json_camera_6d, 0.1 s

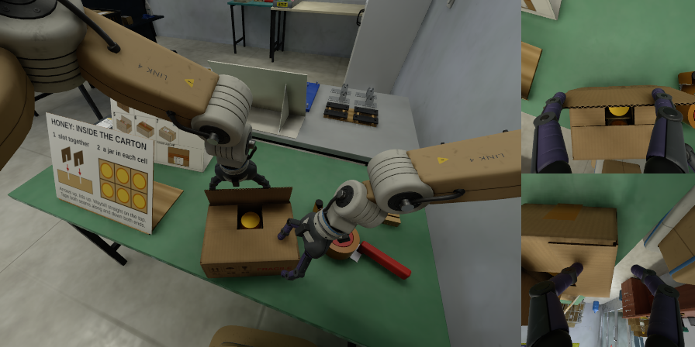R 56 194 516, -48 60 64, 4 74 -67, 73, tips 0 -46 146, 0 43 147. L -56 37 578, -2 40 91, 100 -3 3, 126, tips 0 75 146, 0 -74 146. Base. Camera 626, 0 -69 -72
{"right": {"position": [0.056, 0.194, 0.516], "rotation": [0.877, 0.296, 0.379, 0.040, 0.740, -0.671], "gripper": 0.073, "thumb": [0.000, -0.046, 0.146], "index": [0.000, 0.043, 0.147]}, "left": {"position": [-0.056, 0.037, 0.578], "rotation": [-0.040, -0.914, 0.403, 0.999, -0.030, 0.031], "gripper": 0.126, "thumb": [0.000, 0.075, 0.146], "index": [0.000, -0.074, 0.146]}, "base": [0.000, 0.000, 0.000]}

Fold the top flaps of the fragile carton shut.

{"right": {"position": [0.057, 0.200, 0.516], "rotation": [0.880, 0.298, 0.370, 0.042, 0.727, -0.686], "gripper": 0.057, "thumb": [0.000, -0.038, 0.147], "index": [0.000, 0.043, 0.146]}, "left": {"position": [-0.055, 0.066, 0.564], "rotation": [-0.037, -0.914, 0.405, 0.999, -0.028, 0.030], "gripper": 0.126, "thumb": [0.000, 0.075, 0.146], "index": [0.000, -0.074, 0.146]}, "base": [0.000, 0.000, 0.000]}
